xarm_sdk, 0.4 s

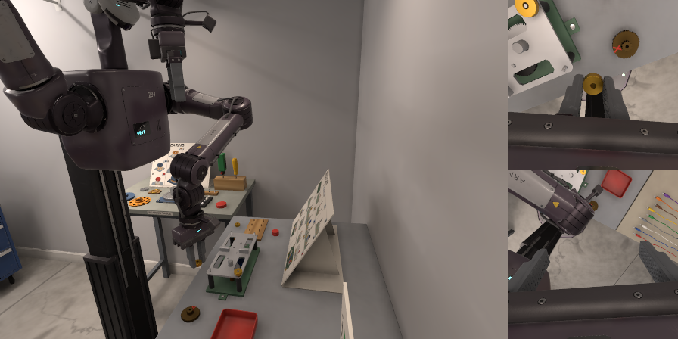R 333 -138 606, 0 0 -100, 59 -81 0, 110. L 300 -96 138, 0 0 -100, -42 -91 0, 23. Base. Camera 681 -698 622, -29 91 -30, 96 29 -5
right.set_servo_cartesian([333.0, -138.2, 605.6, 179.9, 0.0, 36.3])
right.set_gripper_position(850)
left.set_servo_cartesian([300.3, -95.8, 138.1, 180.0, 0.2, -24.8])
left.set_gripper_position(178)
base.move(0.0, 0.0, 0.0)

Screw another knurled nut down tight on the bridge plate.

right.set_servo_cartesian([333.7, -138.4, 605.4, 179.9, 0.0, 36.3])
left.set_servo_cartesian([300.8, -95.7, 138.0, 179.9, 0.2, -24.7])
left.set_gripper_position(0)
base.move(-5.3, -20.5, 9.8)
